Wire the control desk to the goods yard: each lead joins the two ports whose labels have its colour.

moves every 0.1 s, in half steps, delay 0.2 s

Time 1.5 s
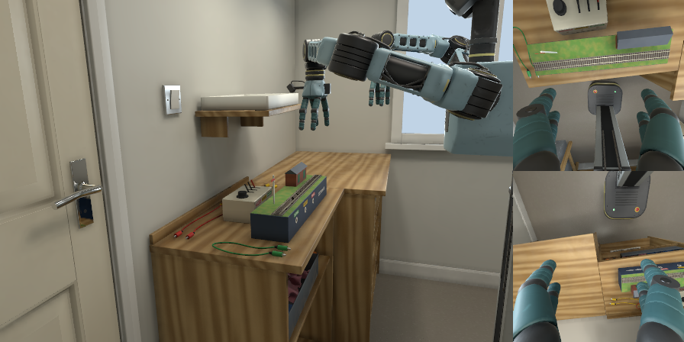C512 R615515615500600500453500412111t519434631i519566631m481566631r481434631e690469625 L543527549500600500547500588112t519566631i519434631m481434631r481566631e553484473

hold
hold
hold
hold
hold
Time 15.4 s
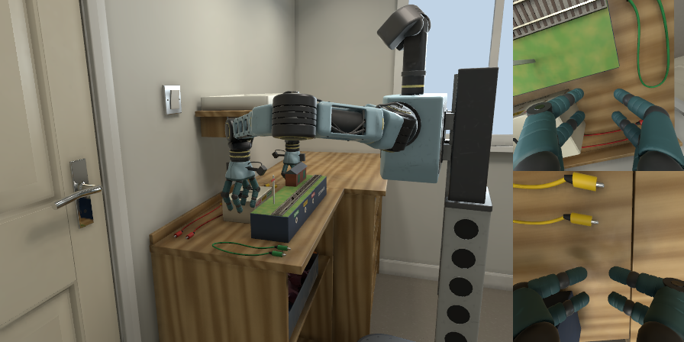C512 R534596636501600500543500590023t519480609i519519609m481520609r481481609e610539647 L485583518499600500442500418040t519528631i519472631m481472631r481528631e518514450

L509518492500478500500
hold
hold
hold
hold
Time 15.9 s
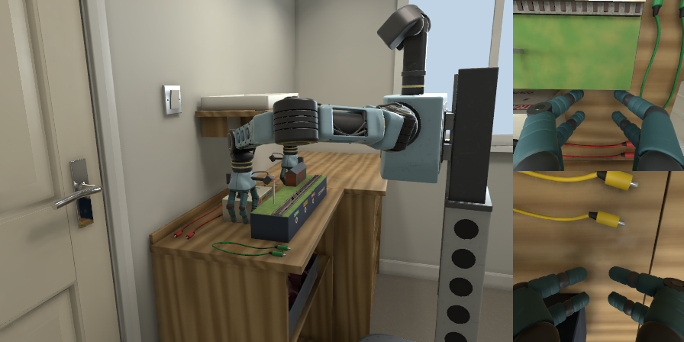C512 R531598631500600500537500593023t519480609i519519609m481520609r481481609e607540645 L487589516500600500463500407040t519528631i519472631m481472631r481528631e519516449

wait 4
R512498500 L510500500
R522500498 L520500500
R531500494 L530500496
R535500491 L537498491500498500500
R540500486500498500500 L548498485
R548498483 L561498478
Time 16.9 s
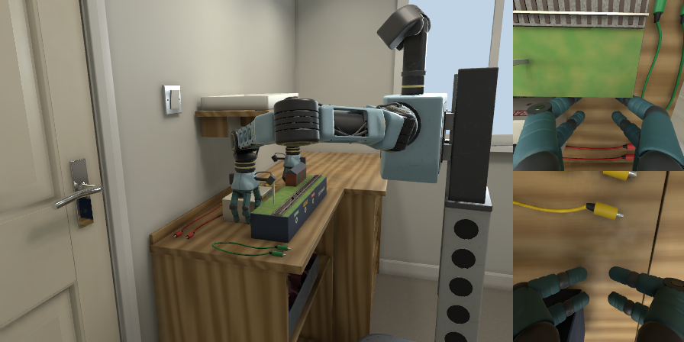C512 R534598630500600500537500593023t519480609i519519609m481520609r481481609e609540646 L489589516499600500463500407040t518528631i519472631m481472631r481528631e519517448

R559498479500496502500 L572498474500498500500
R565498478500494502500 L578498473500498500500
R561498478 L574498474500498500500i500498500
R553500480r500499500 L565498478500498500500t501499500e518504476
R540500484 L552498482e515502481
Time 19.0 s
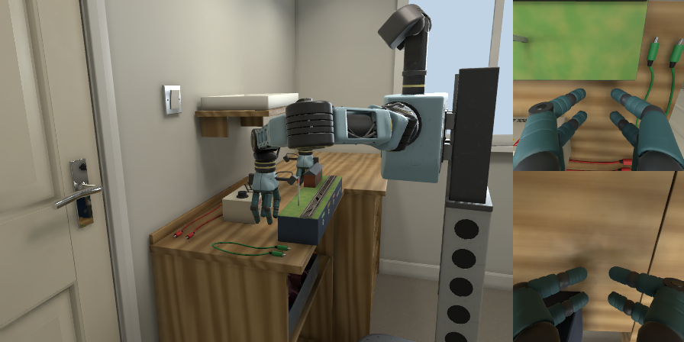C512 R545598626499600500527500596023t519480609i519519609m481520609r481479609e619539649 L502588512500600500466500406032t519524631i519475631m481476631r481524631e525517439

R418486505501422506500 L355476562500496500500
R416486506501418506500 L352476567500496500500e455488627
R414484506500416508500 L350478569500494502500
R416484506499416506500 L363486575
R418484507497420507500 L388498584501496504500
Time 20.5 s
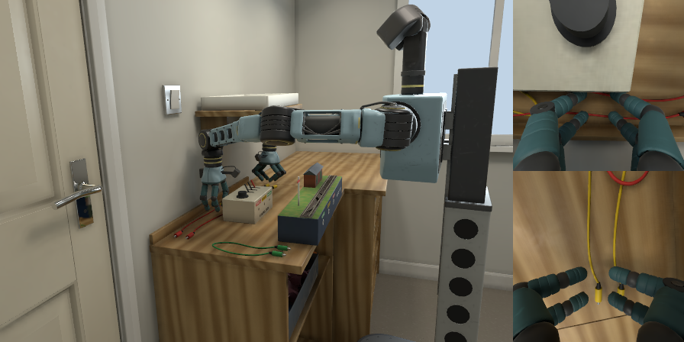C512 R508595631495600493418500558023t519480609i519519609m481520609r481479609e588536633 L462592552500600500466500406030t519523631i519477631m481477631r481523631e513523496

hold
R507512507500502500500
R513526514500504500500
R518538519
R518540521500504500500
R513536516
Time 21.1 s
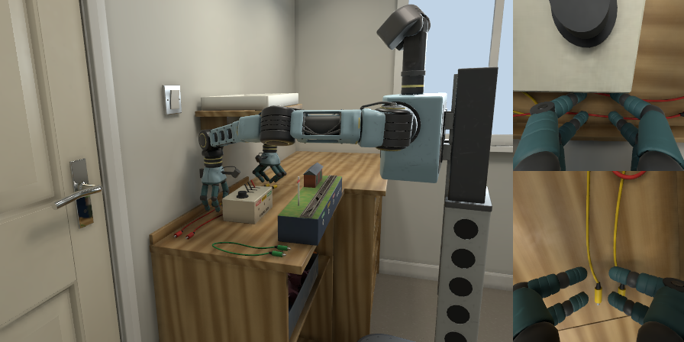C512 R509597633495600493419500558023t519480609i519519609m481520609r481479609e589537633 L462592552500600500466500406030t519523631i519477631m481477631r481523631e513523496

R507530507
R504526501
R504522499
R502514500
L502500500
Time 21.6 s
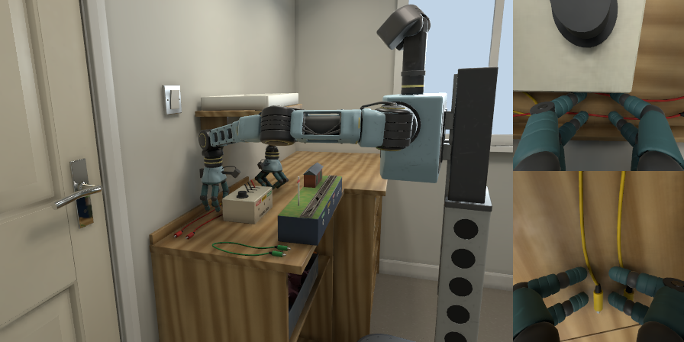C512 R511604635495600493420500560023t519480609i519519609m481520609r481479609e590540634 L462592552500600500466500406030t519523631i519477631m481477631r481523631e513523496

R502510500m500501501r500500501
R502510500
Rr500500502
Rm500501502
R502508500t500505500i500495500m500497502r500503502
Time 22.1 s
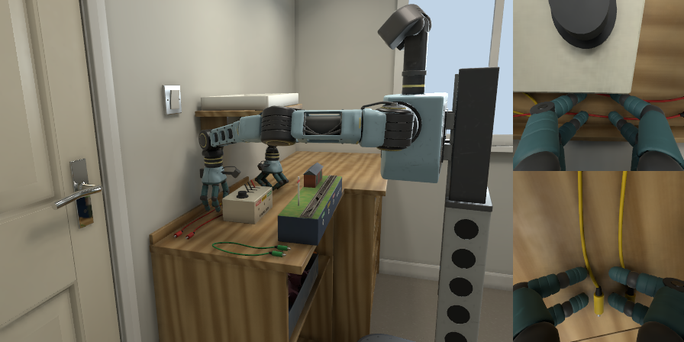C512 R511605635495600494420500560023t519480609i519519609m481519608r481480608e590541633 L462592552500600500466500406030t519523631i519477631m481477631r481523631e513523497

R502504500
R502502500t500505501i500495500m500496502r500503502
Rt500505500i500495500m500496501r500504501
Rt500505500i500495500m500496501r500504501
Rt500505500i500495500m500496501r500504501
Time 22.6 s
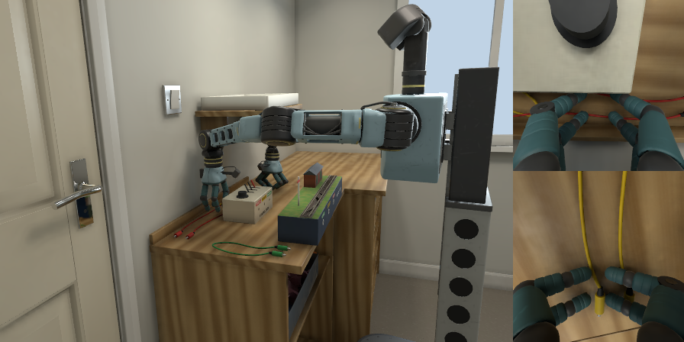C512 R511605635495600494420500560013t519485609i519515609m481515608r481483608e590541633 L462593552500600500466500406030t519523631i519477631m481477631r481523631e513523497

Rt500505500i500495500m500496501r500504501
Rt500505500i500495500m500502501r500498501
Rt500505500i500495500r500498501
Rt500505500i500495500
Rt500506499i500494499
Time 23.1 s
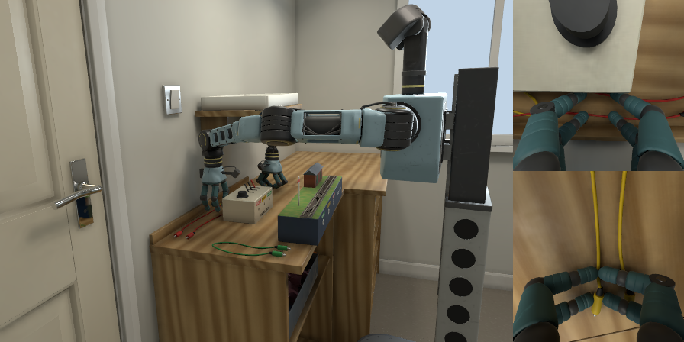C512 R511605635495600494420500560000t519493610i519508609m481513608r481487608e590541633 L462593552500600500466500406030t519523631i519477631m481477631r481523631e513523497

Rt500503498
Rt500505495i500492494m500495498r500505498
Rt500512488i500483483m500484489r500516489
Rt500518481i500476472m500478479r500522479
Rt500518480i500476469m500478477r500522477
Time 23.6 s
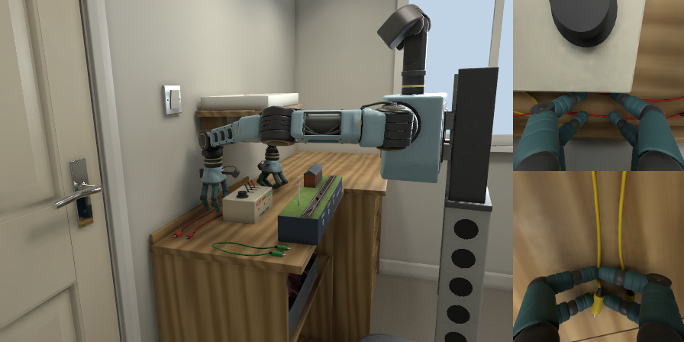C512 R511605635495600493420500560000t519494611i519506611m481512607r481487607e590541633 L462593552500600500466500406030t519523631i519477631m481477631r481523631e513523497

Ri500476471m500479478
Rt500517482r500521479
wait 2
R502488500 Lt500512500i500488500m500488500r500512500
R504476497500502500500 L499496494500502502500t500519500i500481500m500481500r500519500
R505466493498512502500 L485484474501510504500m500483500r500517500
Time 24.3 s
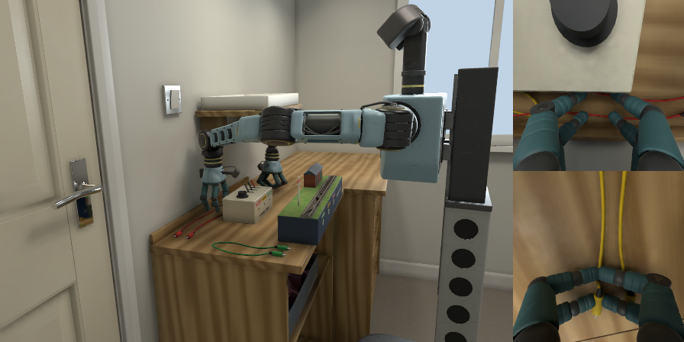C512 R511605635495600493420500560000t519495609i519505609m481510606r481489606e590541633 L462593552500600500466500406031t519523631i519476631m481477631r481523631e513523496

R507466484498526502500 L468472451501520506500
R511472473498548502500 L459464434503528506500
R516478464498568500500 L456462429503534506500
R517484458498584500500 L464464429503538506500
R516488454498596502500 L475470433501544504500
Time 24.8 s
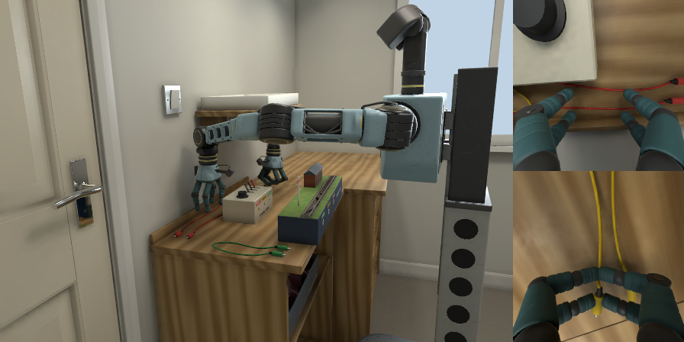C512 R512600633493600494431499572000t519495609i519505609m481510606r481490606e592539636 L457589546498600501456500410067t519542631i519458631m481459631r481541631e512521492

R515490452498602502500 L489478441500550502500
R515490452498606502500 L501484449498556498500
R514490455498606502500 L510490457495560497500
R512490457499606504500 L516494466495562497500
R510490457501606504500 L518496474493564495500
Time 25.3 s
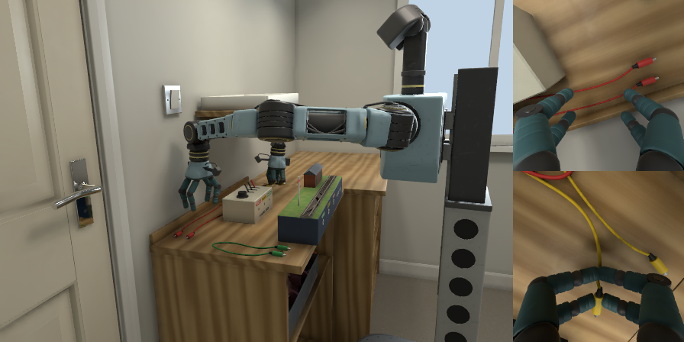C512 R514598624489599499491500600000t519495609i519505609m481510606r481490606e596540639 L453584533497600503429500429067t519542631i519458631m481458631r481542631e511519481

R512490455501606504500 L519498484493566495500
R512490455500606502500 L517502491491568496500
R512492455500606502500 L516504497491570498500
R510492455502606502500 L513506504489570498500
R512492455502606502500 L512506508489570498500
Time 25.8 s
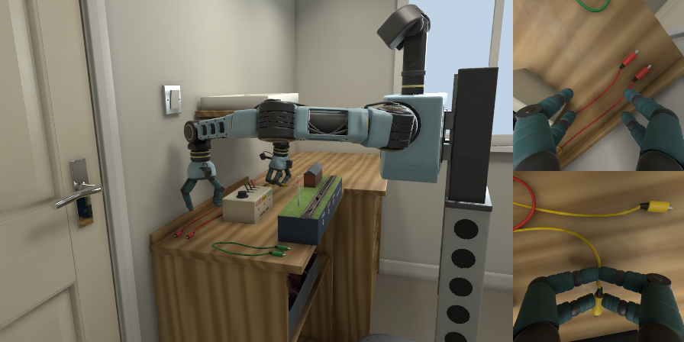C512 R516596616489599508560500580000t519495609i519505609m481510606r481490606e595541638 L456583529500600499405500468067t519542631i519458631m481458631r481542631e511519477

R512492455504606501500 L512508512490570500500
R512492455504608501500 L511508514490570500500
R512492457504608501500 L509508517490570502500
R512492457504606501500 L509508517489570504500
R512492457506606499500 L508510519489568504500e502494522
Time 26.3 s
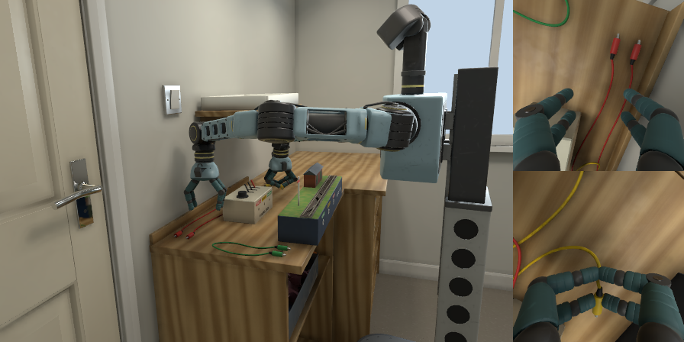C512 R518595608496599515596500526000t519495609i519505609m481510606r481490606e590542632 L457585531499600492401500512067t519542631i519458631m481458631r481542631e511519480

R510494457506606499500e465492464 L508510521491568506500e501494516
R511494459506606497500e466472470 L508508521491568506500
R511494459506606497500e467462474 L508508521491568506500
R513492459507606495500e470464473 L508508521491568508500
R517490458507606493500e472470473 L506508521493570507500
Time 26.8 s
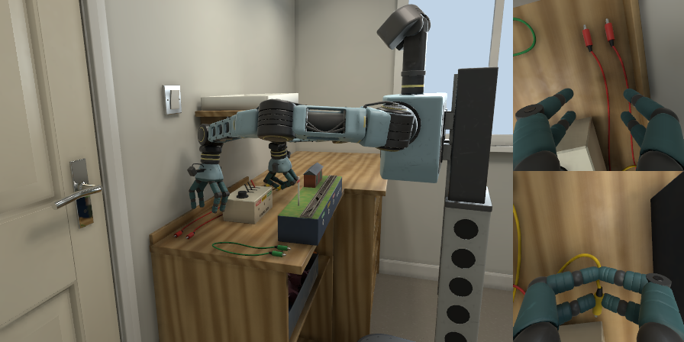C512 R521593598510598516585500448000t519495609i519505609m481510606r481490606e584542626 L458587535490599487420500560067t519542631i519458631m481458631r481542631e511518483

R520488454506606491500e477470476 L504508524494570509500
R525486447504606489500e482476481 L503510526496574509500
R525484430502606489500e482476481 L502510532496578511500
R522486412500602490500e483488477 L501510538498582511500
R509494384499592496500e476498462 L505510548499584506500
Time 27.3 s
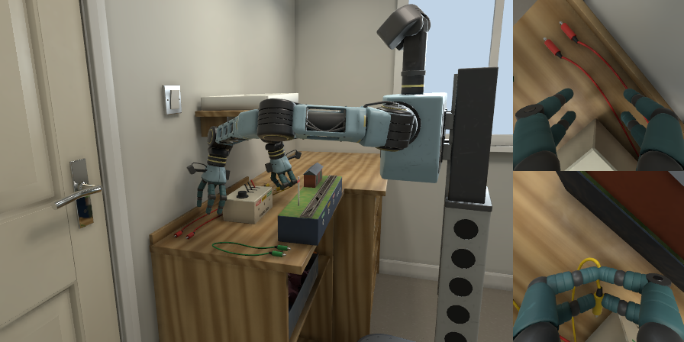C512 R524591589525597507529500404000t519495609i519505609m481510606r481490606e579536621 L458590540479597490459500591067t519542631i519458631m481458631r481542631e511518483

R492502363501576504500 L508512553500582502500
R479512357503554514500 L513512557500572498500
R473518369504534522500 L514510554501558496500
R476520393504520524500 L517508548501544494500
R481518418504512524500 L518506539501532494500
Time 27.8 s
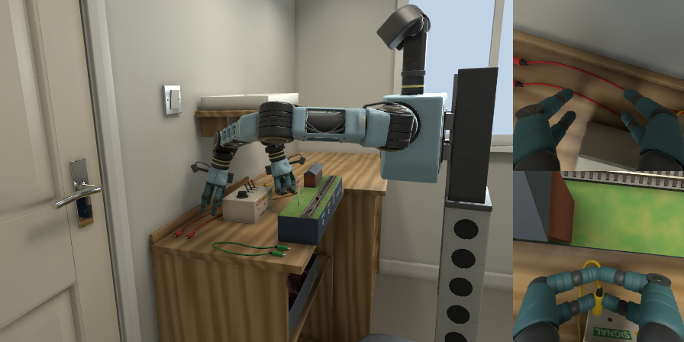C512 R524591564524597495474501403000t519495609i519505609m481510606r481490606e574535613 L459592550474597502513501599067t519542631i519458631m481458631r481542631e511519484

R487514441504506520500 L518506531499522494500
R492512457503504516500 L515504524499514494500
R495510472502502512500 L511502516499510496500
R495508487
R495506495
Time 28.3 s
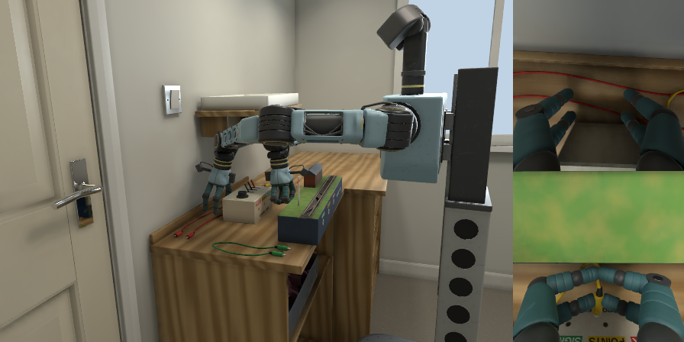C512 R520595551512599496467501406000t519495609i519505609m481510606r481490606e570535604 L462594557479598507531500595067t519542631i519458631m481458631r481542631e511522489

R496504501
R498502500500500502500
hold
hold
hold
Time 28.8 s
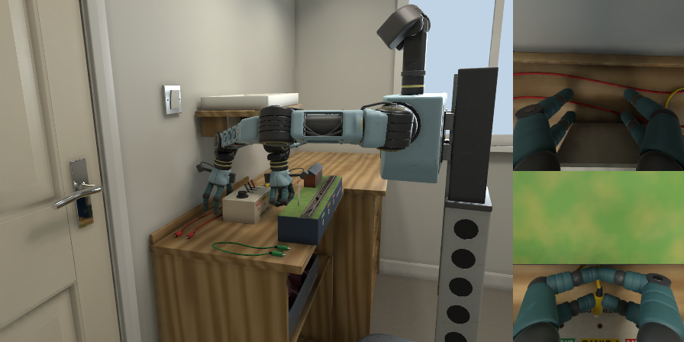C512 R518596549509600497467500406000t519495609i519505609m481510606r481490606e570536602 L462594558481598507534500594067t519542631i519458631m481458631r481542631e512522490

hold
L504498501
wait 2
R497500505500494500500 L504496499
R491500506498486498500 L506496499
R487502508498480498500
R485500509498480498500 L506498499
R485500509500484498500 L507498497
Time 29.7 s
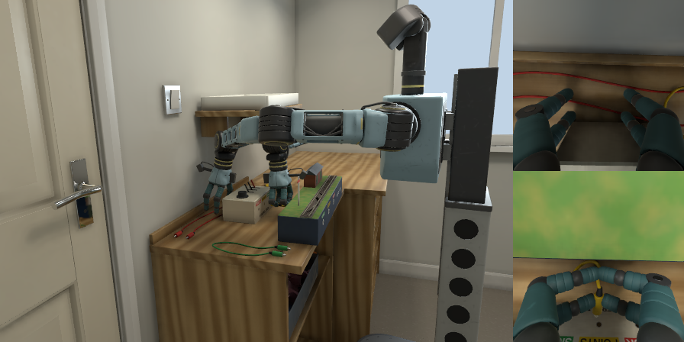C512 R517597549509600497471500404000t519495609i519505609m481510606r481490606e570536602 L463594558481598507533500594067t519542631i519458631m481458631r481542631e512522489

R485498507 L509498496498502500500
R485498507 L511498496498504500500
R485498507 L510498498498506502500
R485498507500500502500 L510498498500506502500
R485498509 L508498499500508500500
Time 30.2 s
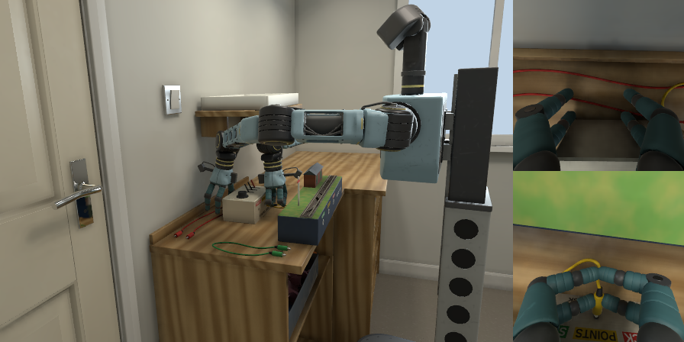C512 R514597551511599497479500402000t519495609i519505609m481510606r481490606e569535599 L464594557481598507535500594067t519542631i519458631m481458631r481542631e511522488

R485498507 L510500498500508500500
R487498507 L510500498500508500500r500501500
hold
hold
R495498505
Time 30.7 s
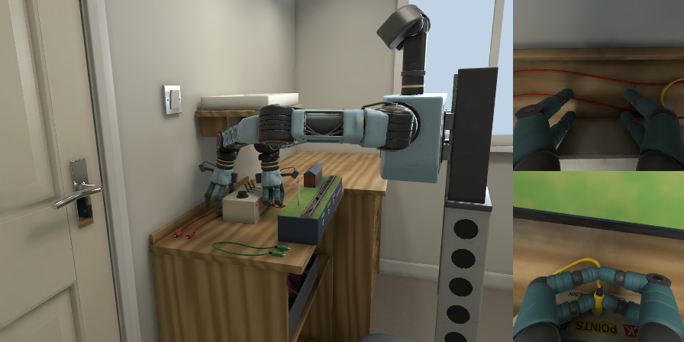C512 R511597551510600498479500402000t519495609i519505609m481510606r481490606e568535597 L464593557481598507537500593067t519542631i519458631m481458631r481542631e511522488

hold
L514498497
hold
hold
hold
hold
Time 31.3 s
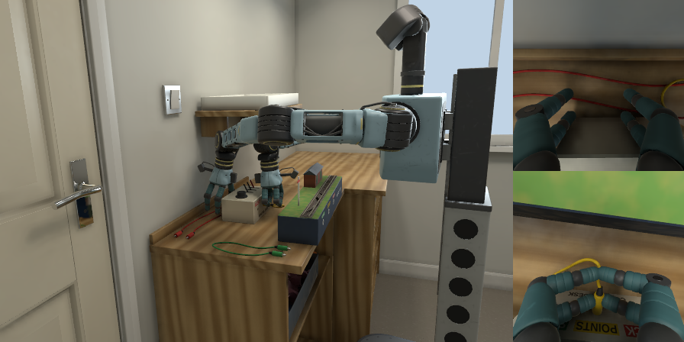C512 R511597551509600498479500402000t519495609i519505609m481510606r481490606e568535597 L464594557482598507536500593067t519542631i519458631m481458631r481541631e511522488

Lr500502499
hold
Lm500499500
Lr500503500
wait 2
R501498504 L511498502501504504500
R503498504 L505498503501498504500
L499498504501496504500
R505498503 L493498507
L491498508
